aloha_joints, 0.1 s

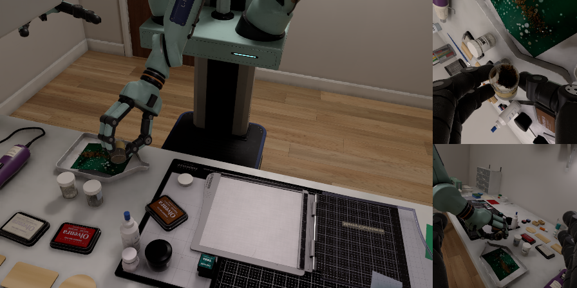R joints 41 22 -2 123 50 91 -100, 539 -302 304, 60 79 -7, 80 -59 11, 152, tips 0 -92 177, 15 90 178, -15 90 178. L joints -36 60 -14 105 36 -35 -35, 725 -79 89, 76 -21 -62, -44 54 -72, 27, tips 0 27 176, 15 -21 178, -15 -24 178. Torso joints 480. Camera 1329 292 690, -75 -15 -65, -25 97 5
[-0.621, 1.047, -0.251, 1.838, 0.626, -0.605, -0.612, 0.18, 0.000, 0.027, 0.176, 0.015, -0.021, 0.178, -0.015, -0.024, 0.178, 0.716, 0.384, -0.028, 2.145, 0.871, 1.580, -1.743, 1.00, 0.000, -0.092, 0.177, 0.015, 0.090, 0.178, -0.015, 0.090, 0.178, 0.480]

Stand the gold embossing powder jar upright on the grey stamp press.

[-0.584, 1.018, -0.210, 1.854, 0.672, -0.627, -0.514, 0.08, 0.000, 0.017, 0.173, 0.015, -0.013, 0.175, -0.015, -0.016, 0.176, 0.715, 0.383, -0.028, 2.147, 0.872, 1.579, -1.743, 1.00, 0.000, -0.092, 0.177, 0.015, 0.090, 0.178, -0.015, 0.090, 0.178, 0.480]
